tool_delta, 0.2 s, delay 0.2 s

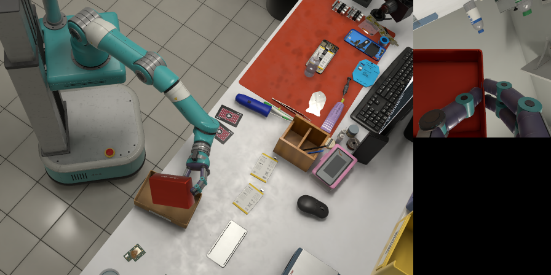R 98 1460 553, -20 -6 -98, 91 -38 -16, 0, tips 0 -6 121, 10 6 123, -10 5 123. Camera 1620, 9 89 45, 100 -10 0

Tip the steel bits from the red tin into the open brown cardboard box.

R502504493496492495501t500524484i500479488m500480488
